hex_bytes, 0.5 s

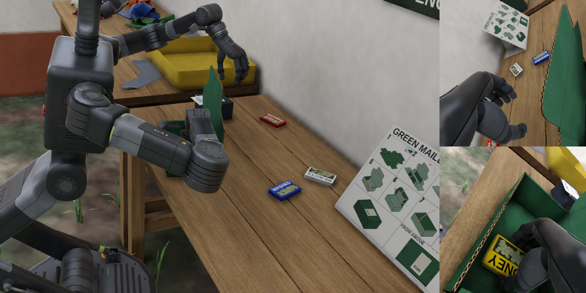R -44 832 1392, 0 100 0, -20 0 98, 54, tips 14 8 124, 21 78 126, 4 78 126, -12 77 122, -28 90 109. L 87 600 1564, 7 100 -7, -78 10 61, 46, tips 15 -16 125, 21 -77 125, 4 -77 126, -13 -77 122, -28 -79 109. Base. Camera 851, 4 49 87, 100 -9 0

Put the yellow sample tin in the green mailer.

8008008008008008004C080179380180189F8037FF89C8047FF8A58017F88557D9800800800800800800865800800800800800800800800800800800800800800800800800800
